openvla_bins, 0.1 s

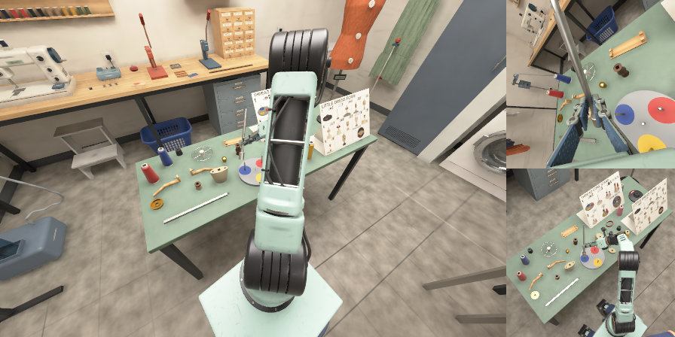R -41 -127 807, -75 23 62, 64 -1 77, 12. Base. Camera 705, 0 -67 -74

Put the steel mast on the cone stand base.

128 128 128 128 128 128 0 125 134 128
